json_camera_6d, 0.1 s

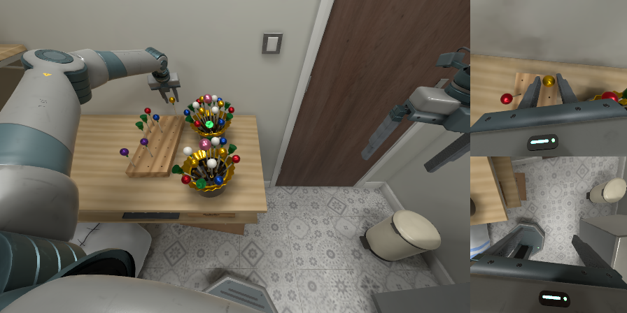R 395 7 418, 0 66 75, 96 21 -19, 128. L -332 -298 909, -11 26 96, 97 -18 16, 42. Base. Camera 643, 0 -66 -75
{"right": {"position": [0.395, 0.007, 0.418], "rotation": [0.280, -0.719, 0.636, 0.960, 0.210, -0.185], "gripper": 0.128}, "left": {"position": [-0.332, -0.298, 0.909], "rotation": [-0.214, -0.948, 0.236, 0.971, -0.180, 0.157], "gripper": 0.042}, "base": [0.000, 0.000, 0.000]}

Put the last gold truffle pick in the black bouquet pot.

{"right": {"position": [0.395, 0.008, 0.417], "rotation": [0.280, -0.720, 0.635, 0.960, 0.211, -0.184], "gripper": 0.128}, "left": {"position": [-0.332, -0.298, 0.909], "rotation": [-0.214, -0.948, 0.236, 0.971, -0.181, 0.157], "gripper": 0.039}, "base": [0.000, 0.000, 0.000]}
